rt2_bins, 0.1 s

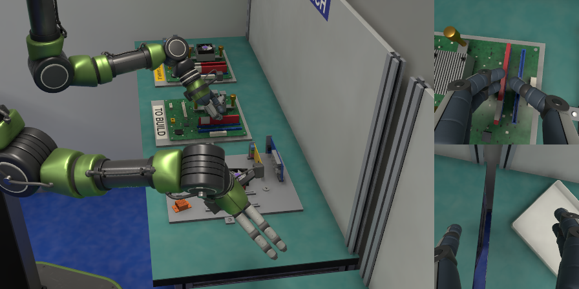R 697 -105 167, 60 13 -79, 52 -81 26, 126, tips 0 -75 146, 12 74 147, -12 74 147. L 452 454 57, 43 35 -83, 49 -87 -12, 8, tips 0 12 144, 12 -11 146, -12 -15 148. Base. Camera 806 -868 920, -21 79 -58, 96 27 2

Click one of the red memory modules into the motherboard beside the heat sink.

0 128 128 128 128 128 128 0 128 128 128 128 128 128 128 128 128 134 111 130 124 136 127 247 128 128 128 128 128 128 128 128 128 128 128 128
